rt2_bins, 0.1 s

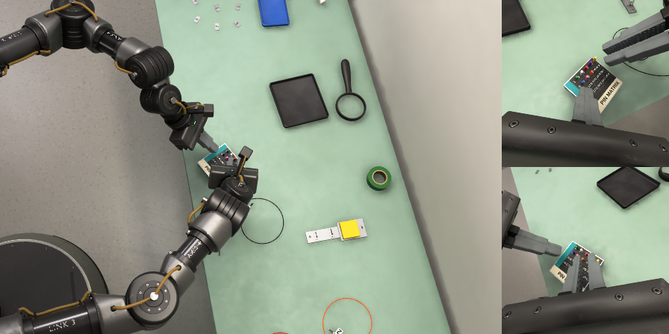R 689 116 89, 21 68 -71, 95 -30 0, 10. L 645 176 67, 54 -34 -77, -54 -84 0, 0. Camera 476 -463 1566, 16 35 -92, 98 -20 9

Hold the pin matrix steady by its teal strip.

0 128 129 127 128 128 128 231 129 128 127 128 128 128 255
